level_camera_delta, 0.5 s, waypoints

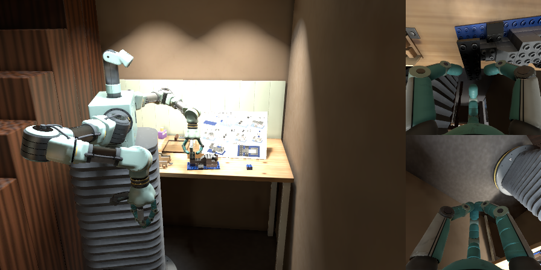R -205 640 889, 1 100 0, 0 0 100, 0, tips 0 -6 146, 7 6 146, -6 6 147. L -68 726 1660, -2 96 -28, 90 14 42, 42, tips 0 29 133, 26 -15 133, -24 -14 132. Base. Camera 810, 0 34 94, 100 1 0

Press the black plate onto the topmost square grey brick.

R500500500t500504499i495498498m505497498 L500497502505500500491t500494500i496503500m503502501 B500500500
